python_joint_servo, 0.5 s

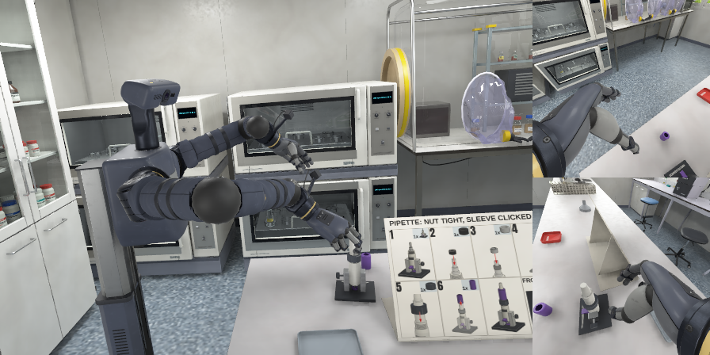R joints 107 54 -115 116 -133 70 -47, 589 -237 1090, 36 32 -88, 66 -75 0, 53, tips 15 13 124, 24 81 125, 6 81 125, -10 40 66, -21 39 60. L joints 105 23 -84 111 61 -115 153, 544 71 1244, 49 -23 -84, -42 -91 0, 96, tips 15 12 123, 21 -106 124, 4 -106 125, -13 -107 122, -28 -104 102. Torso joints 778. Base. Camera 326 -1211 1554, 6 97 -25, 99 -9 -8
right.servo_j([1.860, 0.941, -2.002, 2.033, -2.328, 1.220, -0.821])
right.gripper.move(0.053)
right.move_thumb(0.015, 0.013, 0.124)
right.move_index(0.024, 0.081, 0.125)
right.move_middle(0.006, 0.081, 0.125)
right.move_ring(-0.010, 0.040, 0.066)
right.move_little(-0.021, 0.039, 0.060)
left.servo_j([1.832, 0.394, -1.464, 1.929, 1.068, -2.015, 2.666])
left.gripper.move(0.096)
left.move_thumb(0.015, 0.012, 0.123)
left.move_index(0.021, -0.106, 0.124)
left.move_middle(0.004, -0.106, 0.125)
left.move_ring(-0.013, -0.107, 0.122)
left.move_little(-0.028, -0.104, 0.102)
torso.move(0.778)
base.move(0.000, 0.000, 0.000)

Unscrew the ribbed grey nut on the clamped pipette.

right.servo_j([1.815, 1.010, -2.063, 1.918, -2.313, 0.800, -1.183])
right.move_ring(-0.010, 0.040, 0.065)
left.servo_j([1.830, 0.394, -1.466, 1.931, 1.066, -2.014, 2.669])
torso.move(0.779)
